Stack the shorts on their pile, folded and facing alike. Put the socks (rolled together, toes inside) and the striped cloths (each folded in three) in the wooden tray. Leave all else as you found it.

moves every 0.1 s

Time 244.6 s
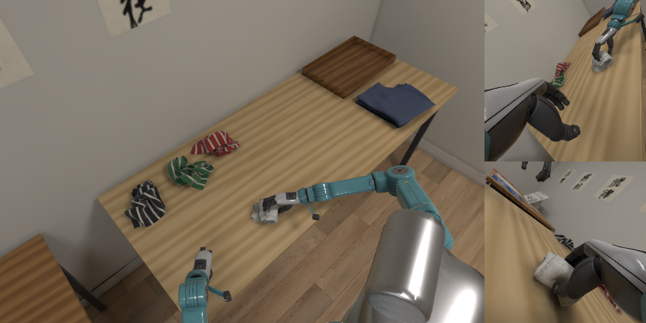C551 R525793431452588501412452503033t515525624i521576625m504571625e638744432 L468758357499598518505518402046t515483624i521423625m504423625e482730256

R495498500500500491500t500497500i500499500m500501500
R494496500499500487500t500494500m500504500
R494496500499500486500m500503500e479476511
R494496501499500486500t500496500e478478509
R494496501500500486500t500499500e478482506
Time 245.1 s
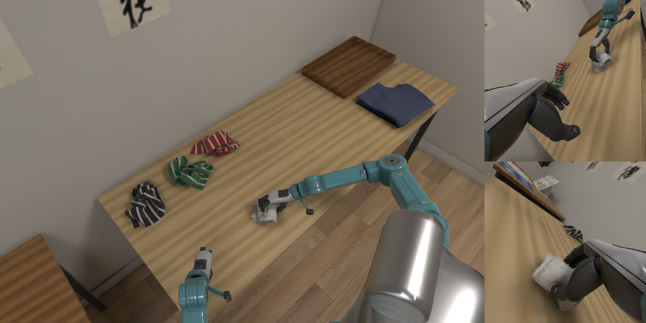C551 R522792431473596501404473503041t515519624i521575625m504574625e629734436 L468758357499598517505517402046t515483624i521423625m504423625e482730256

R494496500500500486500
R494497500499500486500
R493498501499500485500t500503500i500499500
R492497500499500484500t500507499i500497500m500498500
R492497500499500483500t501510499i500495500m500497500
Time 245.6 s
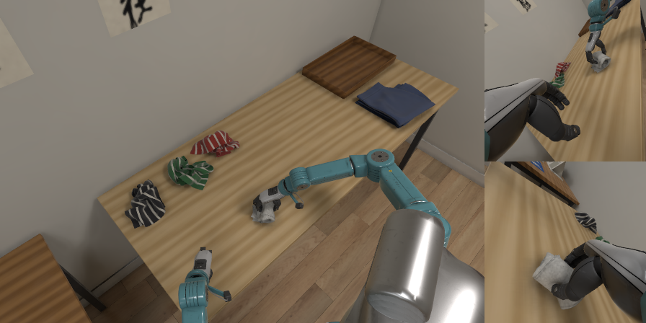C551 R520791431500600499400500503036t515523624i521573625m504573625e616727437 L468758357499598517505517402046t515483624i521423625m504423625e482730256

R492498500499500483500
R491498500500500483500t500504500m500498500
R491498501500500483500i500498500m500498500
R491498501500500482500t500499500i500499500m500499500
R492499500499500483500t500496500i500501500m500501500
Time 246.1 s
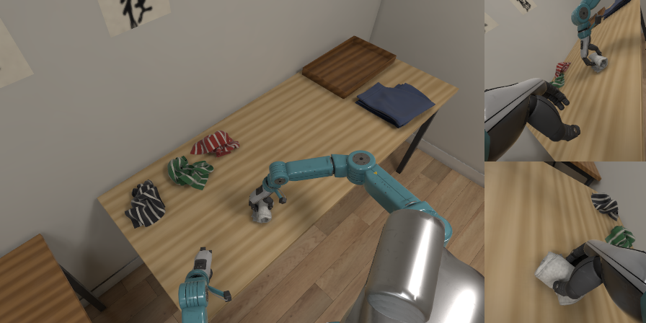C551 R517790431532595499405532503028t516527624i521570625m504570625e597724432 L468758357499598517505517402046t515483624i521423625m504423625e482730256

R491499500499500484500t500494500i501503500m500502500
R491500500500500486500t500495501
R490500500500500487500
R490500501500500487500i500499500
R490500501500500488500
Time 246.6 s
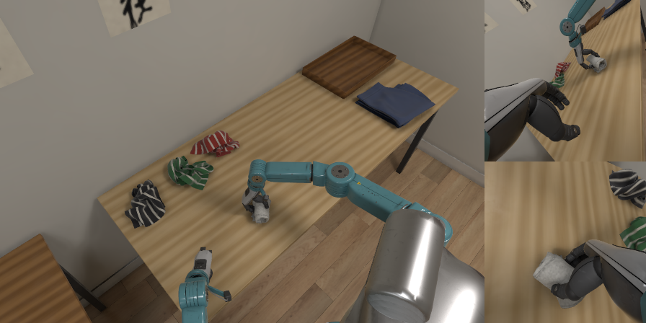C551 R513789431555584498416555502036t515521625i521572625m504572625e577723419 L468758357499598517505517402046t515483624i521423625m504423625e482730256

R492500501501500490500
R497500500501500494500t500501500e467502456
hold
hold
R500501501
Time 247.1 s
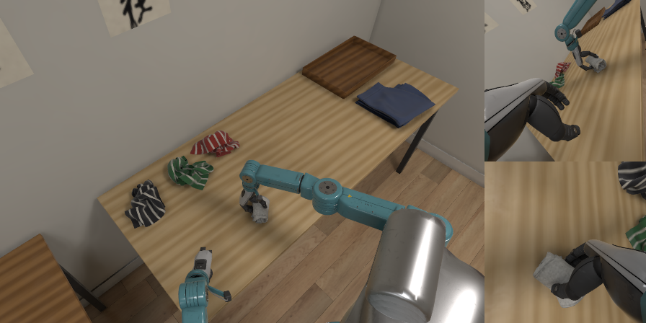C551 R512789431561580498420561502035t515522625i521572625m504572625e564724403 L468758357499598517505518402046t515483624i521423625m504423625e482730256

hold
hold
R500500501i500501501
R497499502500500503500
R496498501500500506500t500499500i500501500e521496531
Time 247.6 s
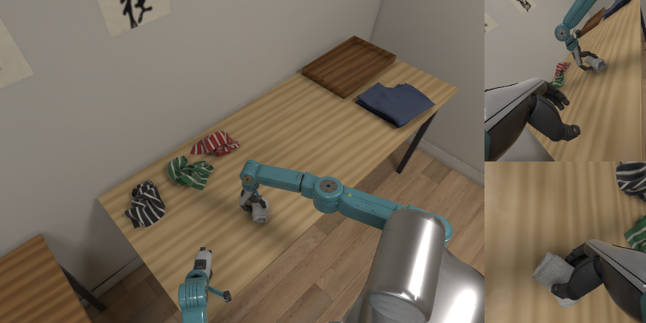C551 R510789431558581499419558502036t515522625i521573626m504572625e565724404 L468758356499598518505518402046t515483624i521423625m504423625e482730256

R496497501500501508500
R498498500500501508500m500501501
R496496500500500508500
R496497500500500508500t500497500i500502500m500503500
R496498500500500507500i500503500
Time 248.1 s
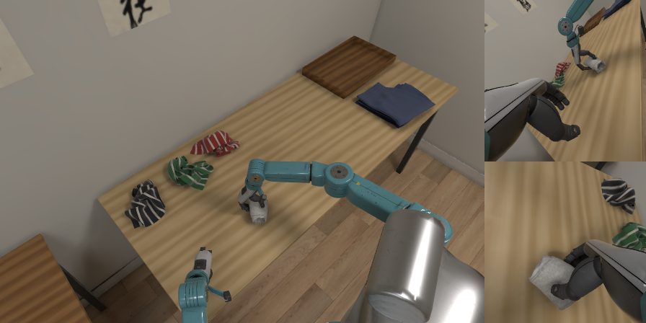C551 R508787431546589499411546503039t515520625i521574625m504574625e575722418 L468758357499598518505518402046t515483624i521423625m504423625e482730256

R498498500500500506500t500498500i500502500
R498497500500500505500t500497500i500503500m500503500
R498497500500500505500m500502500
R498497500500500505500t500495500i500505500m500505500
R498498500500500505500t500498500i500502500m500502500
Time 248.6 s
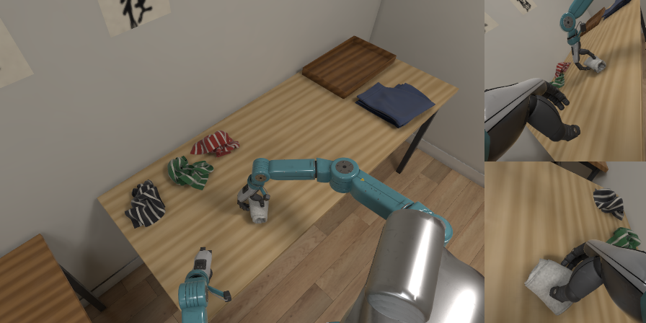C551 R507786431538593499407538503049t515515625i521579625m504579625e581721422 L468758357499598518505518402046t515483624i521423625m504423625e482730256

R498498500500500505500t500495500i500505500m500505500
R498498500500500505500t500498500i500502500m500502500
R498497500500500505500t500494500i500505500m500505500
R498497501500500505500t500498500i500502500m500502500
R501494500500500506500t500494500i500505500m500505500
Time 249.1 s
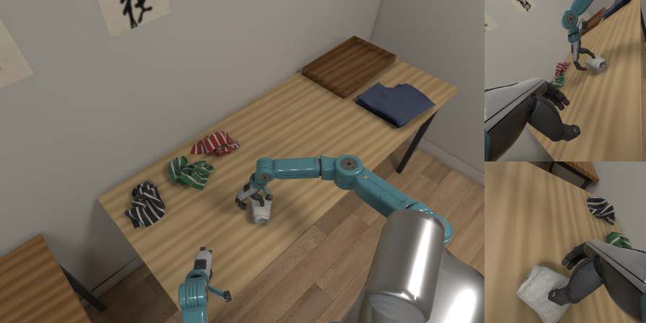C551 R505785431529596499404529503058t515510625i521583625m504584625e585722425 L468758357499598518505518402046t515483624i521423625m504423625e482730256

R504491500500500507500t500498500i500502500m500502500
R506489500500500508500t500494500i500506500m500505500
R506489500500500508500t500497500i500503500m500503500
R505489500500500508500t500494500i500505500m500506500
R505489500500500508500t500497500m500503500e520494509
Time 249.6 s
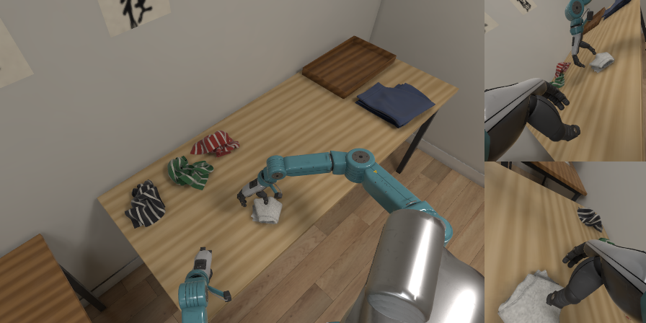C551 R507779431515599499401515503071t515504625i522590625m504590625e595720431 L468758357499598518505518402046t515483624i521423625m504423625e482730256

R506489500500500508500t500495500i500505500m500505500
R506489499500500508500
R505489499500500508500t500495500i500505500m500505500
R505490500500500508500
R503493500
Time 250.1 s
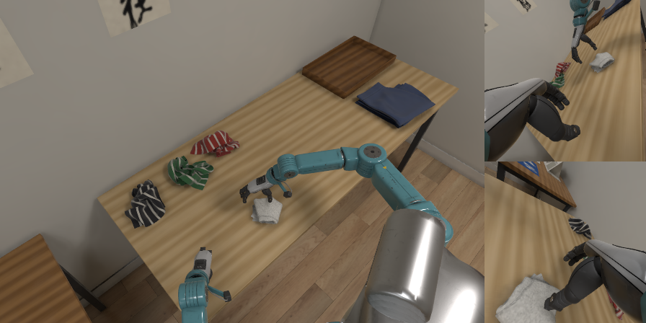C551 R510774431500600500400500503084t515497625i522596626m504596625e605719436 L468758357499598518505518402046t515483624i521423625m504423625e482730256

hold
R500500500500500500500
hold
hold
R500500500
R501501499t500497500i499503500m500503500
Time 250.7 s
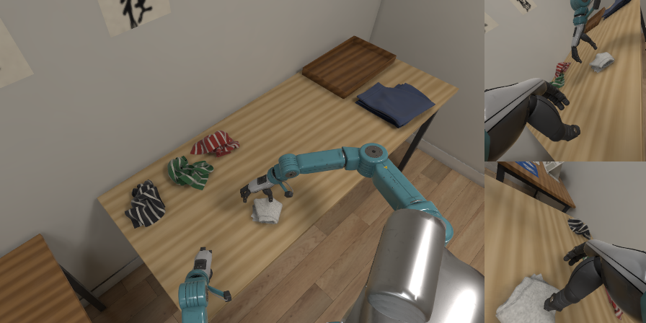C551 R510773431500600500400500503084t515497625i522596626m504596625e606719436 L468758357499598518505518402046t515483624i521423625m504423625e482730256

R507507498500500502500
R515514497501500503500t500497500i500503500m500504500
R519518496500500504500t501496499i500504500m500505500
R519518496500500504500
R519518496500500504500t500495499i500504499m500505500
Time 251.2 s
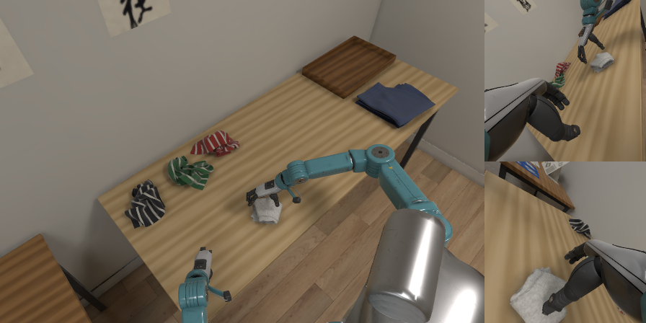C551 R517780430495600500400495504096t515492624i521603625m504602625e615722438 L468758357499598518505518402046t515483624i521423625m504423625e482730256

R518517496500500504500t500496499i500503499
R512517497500500503500
R504517499
R500517500
R499517500
